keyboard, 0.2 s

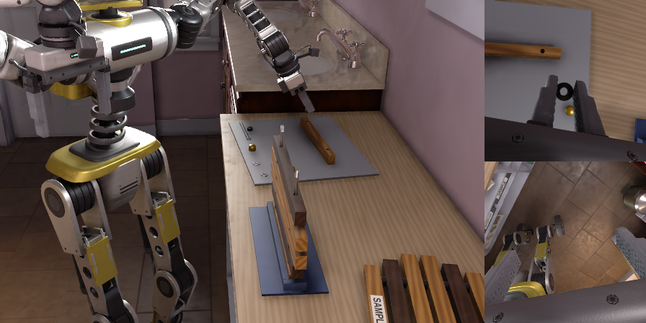R -267 341 820, 0 100 0, -62 0 -78, 110. L 197 576 1477, 50 87 2, 2 1 -100, 19. Base. Camera 778, 0 46 89, 100 -1 0

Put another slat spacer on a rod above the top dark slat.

L> d2 r12 s32 e8 x6
